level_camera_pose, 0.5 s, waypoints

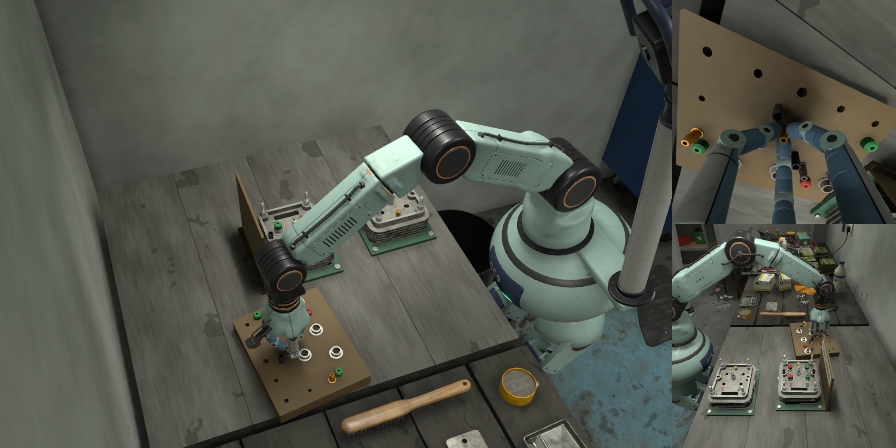R -89 1242 833, 1 100 0, -34 0 94, 7, tips 0 -12 146, 10 6 146, -10 6 146. Base. Camera 1287, 0 73 69, 100 -1 0
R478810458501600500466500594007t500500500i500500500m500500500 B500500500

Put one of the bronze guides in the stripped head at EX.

R478807458501600500466500594000t500506497i492495496m507496496
